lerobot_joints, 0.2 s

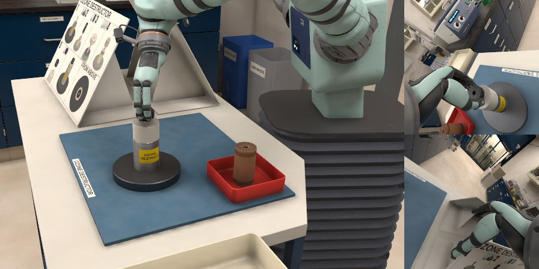R joints 132 41 -87 104 -122 96 -116, 468 30 1114, 0 0 -100, 100 0 0, 81, tips 13 -10 103, 18 89 104, 3 90 105. L joints 129 73 -123 105 -128 111 -83, 507 363 1009, 0 0 -100, -9 -100 0, 26, tips 14 -18 105, 18 -57 105, 3 -56 105. Torso joints 208. Base. Camera 456 1152 1341, -7 -90 -43, -100 6 3
{"right_j1.pos": 132.1, "right_j2.pos": 41.2, "right_j3.pos": -87.3, "right_j4.pos": 104.3, "right_j5.pos": -122.1, "right_j6.pos": 96.0, "right_j7.pos": -116.4, "right_grip.pos": 100, "right_thumb_x.pos": 12.6, "right_thumb_y.pos": -10.3, "right_thumb_z.pos": 103.3, "right_index_x.pos": 17.8, "right_index_y.pos": 89.0, "right_index_z.pos": 104.3, "right_middle_x.pos": 3.4, "right_middle_y.pos": 89.6, "right_middle_z.pos": 105.3, "left_j1.pos": 128.6, "left_j2.pos": 73.0, "left_j3.pos": -123.0, "left_j4.pos": 104.5, "left_j5.pos": -128.3, "left_j6.pos": 110.6, "left_j7.pos": -83.3, "left_grip.pos": 32, "left_thumb_x.pos": 14.4, "left_thumb_y.pos": -17.8, "left_thumb_z.pos": 104.6, "left_index_x.pos": 17.9, "left_index_y.pos": -56.8, "left_index_z.pos": 105.0, "left_middle_x.pos": 3.4, "left_middle_y.pos": -56.2, "left_middle_z.pos": 105.3, "t1.pos": 207.8, "forward.pos": 0.0, "left.pos": 0.0, "turn_left.pos": 0.0}

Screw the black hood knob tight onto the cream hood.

{"right_j1.pos": 132.1, "right_j2.pos": 41.2, "right_j3.pos": -87.3, "right_j4.pos": 104.2, "right_j5.pos": -122.2, "right_j6.pos": 96.0, "right_j7.pos": -116.5, "right_grip.pos": 100, "right_thumb_x.pos": 12.6, "right_thumb_y.pos": -10.3, "right_thumb_z.pos": 103.3, "right_index_x.pos": 17.8, "right_index_y.pos": 89.0, "right_index_z.pos": 104.3, "right_middle_x.pos": 3.4, "right_middle_y.pos": 89.6, "right_middle_z.pos": 105.3, "left_j1.pos": 129.8, "left_j2.pos": 81.8, "left_j3.pos": -122.8, "left_j4.pos": 114.0, "left_j5.pos": -133.9, "left_j6.pos": 95.9, "left_j7.pos": -96.0, "left_grip.pos": 14, "left_thumb_x.pos": 13.4, "left_thumb_y.pos": -38.6, "left_thumb_z.pos": 98.4, "left_index_x.pos": 17.4, "left_index_y.pos": -44.1, "left_index_z.pos": 101.6, "left_middle_x.pos": 3.9, "left_middle_y.pos": -49.7, "left_middle_z.pos": 103.2, "t1.pos": 207.7, "forward.pos": 0.2, "left.pos": 0.0, "turn_left.pos": 0.0}
